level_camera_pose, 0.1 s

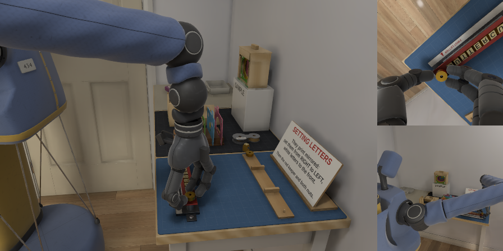R 2 440 551, 1 100 2, 59 -2 81, 24, tips 0 -24 159, 15 23 160, -15 22 160. Base. Camera 481, 0 41 91, 100 0 0
R500610388501600502559498581024t500500500i500500500m500500500 B500500500

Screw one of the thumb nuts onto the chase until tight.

R501610387500600501520499598024
